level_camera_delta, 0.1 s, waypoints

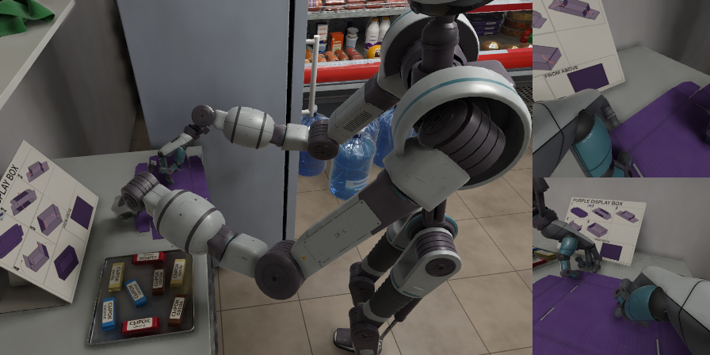R -339 932 1096, -1 89 -45, -97 -12 -22, 0, tips 51 99 103, 30 67 154, 8 43 95. L -414 935 926, 20 89 40, 98 -17 -9, 33, tips 24 -22 137, 23 -95 139, 8 -54 93. Base. Camera 948, 0 65 76, 100 1 0

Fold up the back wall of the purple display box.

R502515499502500498500t497500499i503513504m500500500 L502501506508486499485t500500501i501509498m500500500 B500500500
